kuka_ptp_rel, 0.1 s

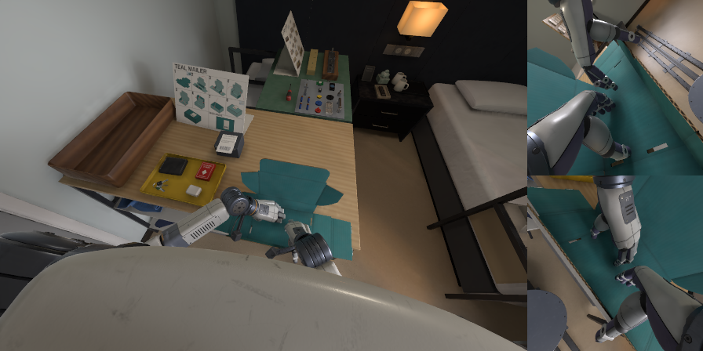R joints -20 12 -36 124 -12 -77 18, 278 -58 917, -17 -8 -98, 93 32 -18, 96, tips 15 -12 123, 21 104 125, 4 106 125, -13 107 122, -28 104 102. L joints 1 26 -39 109 41 -59 -51, 357 45 897, 19 1 -98, -8 100 0, 80, tips 14 0 125, 19 -96 125, 4 -94 125, -12 -95 122, -27 -96 107. Torso joints 904. Base. Head 11 57. Camera 113 12 1602, 53 11 -84, 20 -98 0

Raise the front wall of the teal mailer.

R: PTP_REL {A1 2.57, A2 0.27, A3 -0.68, A4 -1.33, A5 1.94, A6 -2.56, A7 0.94}
L: PTP_REL {A1 -0.05, A2 0.01, A3 -0.01, A4 -0.02, A5 -0.01, A6 0.07, A7 -0.04}
L: GRIP(78.8)
